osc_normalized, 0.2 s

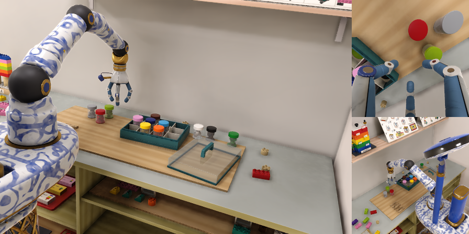R 644 48 118, -1 0 -100, 92 40 -1, 58, tips 0 -37 147, 32 18 146, -32 19 147. Base. Camera -629 -697 625, 88 31 -36, 36 -93 10

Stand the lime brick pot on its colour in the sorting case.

[0.091, 0.221, -0.042, 0.010, -0.004, 0.111, 0.18, 0.000, 0.000, 0.000, 0.000, 0.000, 0.000, 0.000, 0.000, 0.000, 0.000, 0.000, 0.000]
